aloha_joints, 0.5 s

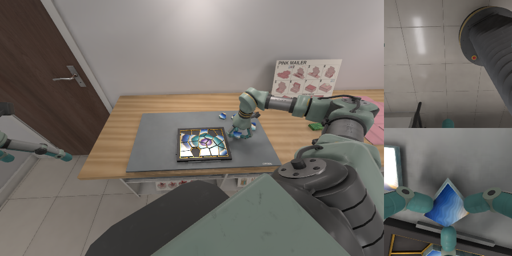R joints 34 80 -51 106 -130 92 36, 364 -489 35, 0 0 -100, -78 62 0, 37, tips 0 -26 133, 23 13 132, -23 14 132. L joints 107 49 -81 120 -116 129 -62, 395 219 316, 0 0 -100, 0 -100 0, 142, tips 0 82 147, 71 -41 147, -71 -41 147. Torso joints 428. Base. Head -31 48. Camera 92 -42 611, 57 -34 -75, -51 -86 0
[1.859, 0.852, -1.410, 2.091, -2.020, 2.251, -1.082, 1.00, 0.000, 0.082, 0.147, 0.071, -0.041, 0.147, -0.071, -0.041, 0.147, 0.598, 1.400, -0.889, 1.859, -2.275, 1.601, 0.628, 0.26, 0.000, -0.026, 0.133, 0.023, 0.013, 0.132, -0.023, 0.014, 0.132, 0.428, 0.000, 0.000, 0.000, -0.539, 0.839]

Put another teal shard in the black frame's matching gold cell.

[1.859, 0.853, -1.410, 2.092, -2.020, 2.251, -1.082, 1.00, 0.000, 0.082, 0.147, 0.071, -0.041, 0.147, -0.071, -0.041, 0.147, 0.922, 1.035, -1.013, 1.815, -2.539, 1.990, 0.532, 0.16, 0.000, -0.019, 0.129, 0.015, 0.009, 0.128, -0.016, 0.009, 0.128, 0.428, 0.000, 0.000, 0.000, -0.537, 0.838]
